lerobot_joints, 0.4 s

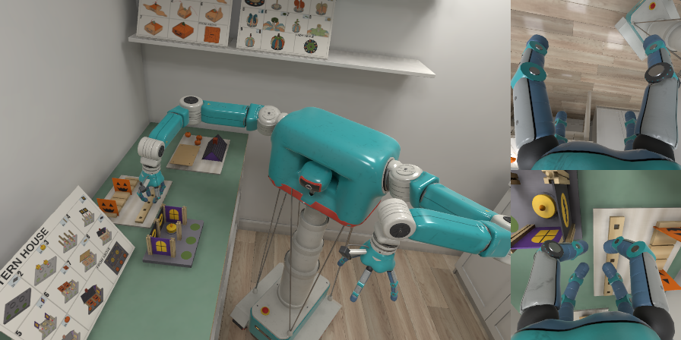R joints 65 74 -63 89 -94 84 -53, 503 -439 134, 6 -6 -100, -15 -99 5, 30, tips 0 -22 123, 22 0 123, 0 22 124, -22 0 123. L joints 79 83 -58 118 -74 97 -35, 385 327 265, 0 0 -100, 0 -100 0, 126, tips 0 73 123, 73 0 123, 0 -73 123, -73 0 123. Torso joints 458. Base. Camera 996 384 934, -66 -48 -58, -64 76 10
{"right_j1.pos": 65.0, "right_j2.pos": 74.2, "right_j3.pos": -63.5, "right_j4.pos": 88.6, "right_j5.pos": -93.5, "right_j6.pos": 84.1, "right_j7.pos": -52.7, "right_grip.pos": 24, "right_thumb_x.pos": 0.0, "right_thumb_y.pos": -21.6, "right_thumb_z.pos": 123.0, "right_index_x.pos": 21.6, "right_index_y.pos": 0.0, "right_index_z.pos": 122.9, "right_middle_x.pos": 0.0, "right_middle_y.pos": 21.5, "right_middle_z.pos": 123.5, "right_ring_x.pos": -21.8, "right_ring_y.pos": 0.0, "right_ring_z.pos": 123.3, "left_j1.pos": 79.0, "left_j2.pos": 82.9, "left_j3.pos": -58.0, "left_j4.pos": 118.0, "left_j5.pos": -73.9, "left_j6.pos": 97.0, "left_j7.pos": -35.3, "left_grip.pos": 100, "left_thumb_x.pos": 0.0, "left_thumb_y.pos": 72.7, "left_thumb_z.pos": 123.1, "left_index_x.pos": 72.8, "left_index_y.pos": 0.0, "left_index_z.pos": 123.1, "left_middle_x.pos": 0.0, "left_middle_y.pos": -72.8, "left_middle_z.pos": 123.1, "left_ring_x.pos": -72.8, "left_ring_y.pos": 0.0, "left_ring_z.pos": 123.1, "t1.pos": 457.8, "forward.pos": 0.0, "left.pos": 0.0, "turn_left.pos": 0.0}

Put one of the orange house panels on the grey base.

{"right_j1.pos": 67.8, "right_j2.pos": 68.7, "right_j3.pos": -64.7, "right_j4.pos": 65.5, "right_j5.pos": -98.1, "right_j6.pos": 81.9, "right_j7.pos": -69.3, "right_grip.pos": 24, "right_thumb_x.pos": 0.0, "right_thumb_y.pos": -21.7, "right_thumb_z.pos": 123.0, "right_index_x.pos": 22.1, "right_index_y.pos": 0.0, "right_index_z.pos": 123.0, "right_middle_x.pos": 0.0, "right_middle_y.pos": 21.6, "right_middle_z.pos": 123.5, "right_ring_x.pos": -22.2, "right_ring_y.pos": 0.0, "right_ring_z.pos": 123.3, "left_j1.pos": 79.0, "left_j2.pos": 82.9, "left_j3.pos": -58.0, "left_j4.pos": 117.9, "left_j5.pos": -73.8, "left_j6.pos": 97.0, "left_j7.pos": -35.3, "left_grip.pos": 100, "left_thumb_x.pos": 0.0, "left_thumb_y.pos": 72.7, "left_thumb_z.pos": 123.1, "left_index_x.pos": 72.8, "left_index_y.pos": 0.0, "left_index_z.pos": 123.1, "left_middle_x.pos": 0.0, "left_middle_y.pos": -72.8, "left_middle_z.pos": 123.1, "left_ring_x.pos": -72.8, "left_ring_y.pos": 0.0, "left_ring_z.pos": 123.1, "t1.pos": 457.8, "forward.pos": 0.0, "left.pos": 0.0, "turn_left.pos": 0.0}
